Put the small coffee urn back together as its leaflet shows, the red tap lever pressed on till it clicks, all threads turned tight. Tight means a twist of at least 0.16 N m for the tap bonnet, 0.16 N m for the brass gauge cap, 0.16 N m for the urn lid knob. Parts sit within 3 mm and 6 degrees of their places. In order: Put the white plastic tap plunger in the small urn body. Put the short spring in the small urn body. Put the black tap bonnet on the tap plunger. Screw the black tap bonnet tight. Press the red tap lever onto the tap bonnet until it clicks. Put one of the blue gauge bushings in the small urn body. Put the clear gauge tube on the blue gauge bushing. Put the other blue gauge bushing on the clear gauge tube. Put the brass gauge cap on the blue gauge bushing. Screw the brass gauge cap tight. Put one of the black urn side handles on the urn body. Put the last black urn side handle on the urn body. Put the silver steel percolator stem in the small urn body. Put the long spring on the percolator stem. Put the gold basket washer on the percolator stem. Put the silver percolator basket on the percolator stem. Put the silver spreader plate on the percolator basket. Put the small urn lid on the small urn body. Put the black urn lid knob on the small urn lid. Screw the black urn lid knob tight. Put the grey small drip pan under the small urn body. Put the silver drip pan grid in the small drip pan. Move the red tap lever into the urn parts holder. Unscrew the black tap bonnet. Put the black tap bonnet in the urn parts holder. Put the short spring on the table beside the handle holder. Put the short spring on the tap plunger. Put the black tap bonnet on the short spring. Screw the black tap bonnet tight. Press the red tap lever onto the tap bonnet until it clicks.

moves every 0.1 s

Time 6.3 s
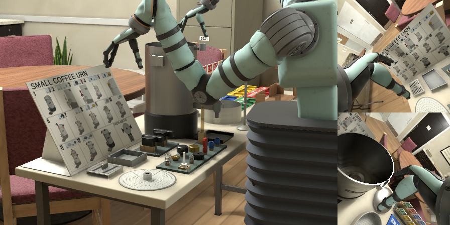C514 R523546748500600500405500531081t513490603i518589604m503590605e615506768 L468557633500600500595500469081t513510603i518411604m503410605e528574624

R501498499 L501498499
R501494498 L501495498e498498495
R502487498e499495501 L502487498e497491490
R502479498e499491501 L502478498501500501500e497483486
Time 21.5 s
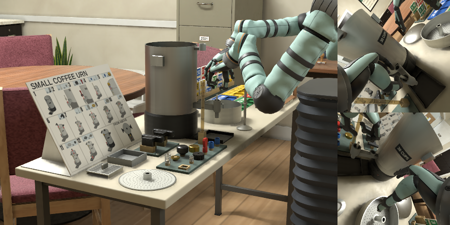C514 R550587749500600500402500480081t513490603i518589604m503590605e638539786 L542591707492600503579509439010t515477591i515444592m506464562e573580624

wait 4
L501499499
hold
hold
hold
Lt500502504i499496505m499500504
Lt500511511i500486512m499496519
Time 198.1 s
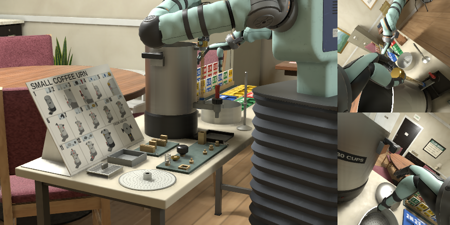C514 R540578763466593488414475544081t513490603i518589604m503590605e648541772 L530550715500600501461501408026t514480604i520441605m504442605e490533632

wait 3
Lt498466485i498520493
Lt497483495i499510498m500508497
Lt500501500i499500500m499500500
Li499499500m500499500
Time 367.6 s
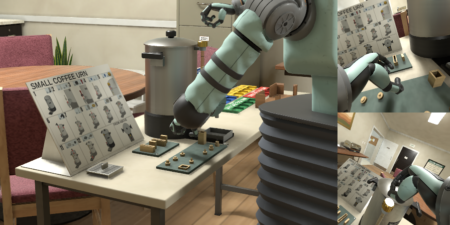C514 R532535709443579477419451533000t514533589i516543591m506537557e642543710 L511621666509587549596505474017t514482591i514442592m505463563e514576568

L456501465502502498500e472480464
L457502465502502498500t500497500e476478465
L457501466502503499500t500498500e479475468
L457501466502503499500t500497499i500503499m500500499e481475470
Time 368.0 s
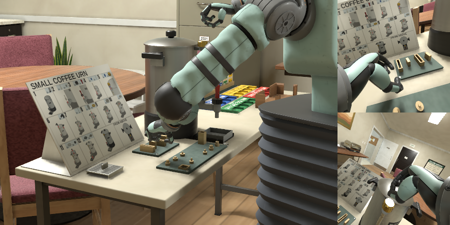C514 R532535709443579477419451533000t514533589i516543591m506537557e642543710 L491622651513585551595503470015t514480591i514443592m505463563e503566552

L457502465501502498500i500500499m500500499e484475473
L456502465501502498500i500502499e487475476
L456501465502502498500t501499500i500499500m500500501e489476480
L457501465502502498500e490478484
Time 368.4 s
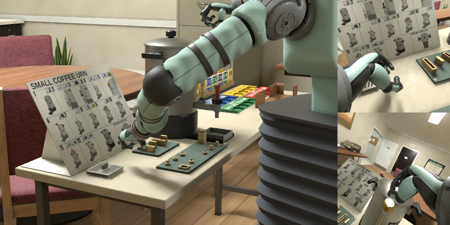C514 R532535709443579477419451533000t514533589i516543591m506537557e642543710 L471624636517583552594501467012t514479590i514444591m505464562e497555541

L457501466502502499500e491480489
L459501468502502499500
L467500473
L476499480501501499500
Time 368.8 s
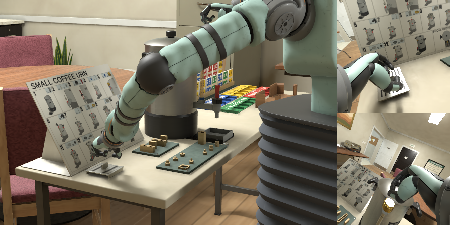C514 R532535709443579477419451533000t514533589i516543591m506537557e642543710 L455625623520582554593500464012t515478590i514444591m505463563e494547537

L488499490
L498499497
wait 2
L501498500
L501499500
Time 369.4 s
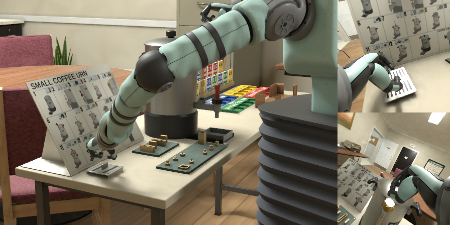C514 R532535709443579477419451533000t514533589i516543591m506537557e642543710 L453625621521582554593500464012t515478590i514444591m505463563e493546537

L501506499
L500513499499500500500
L501515500
L501513500
